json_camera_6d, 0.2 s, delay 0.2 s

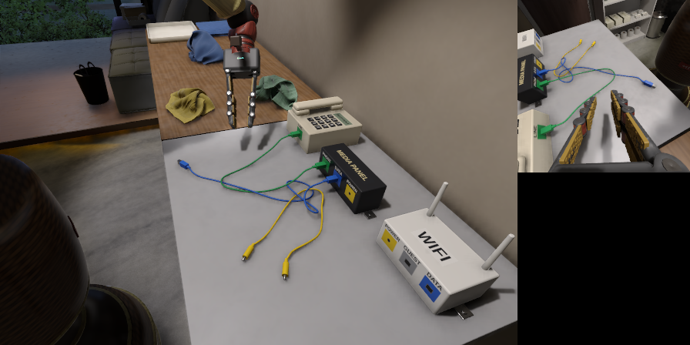R -44 -136 754, 0 99 -10, -100 0 8, 30. Camera 1175, 1 -78 -63
{"arm": {"position": [-0.044, -0.136, 0.754], "rotation": [-0.084, -0.102, -0.991, -0.996, 0.004, 0.084], "gripper": 0.030}}

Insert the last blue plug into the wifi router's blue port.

{"arm": {"position": [-0.069, -0.122, 0.741], "rotation": [0.178, 0.033, -0.984, -0.974, -0.140, -0.181], "gripper": 0.030}}
